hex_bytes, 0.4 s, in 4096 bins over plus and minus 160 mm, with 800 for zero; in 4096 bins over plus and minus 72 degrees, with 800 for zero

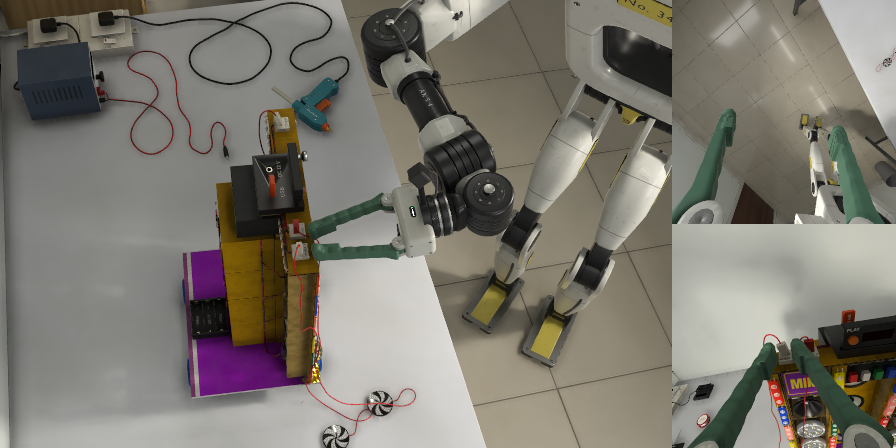R 33 1048 641, -97 18 -17, -17 0 99, 19. L 808 868 444, -2 100 -3, -85 0 53, 124. Camera 1580, 5 84 54, 100 -5 0

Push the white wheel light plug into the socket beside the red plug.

7C37E552E8C37FE7DCCB57FE7FB800800800800000
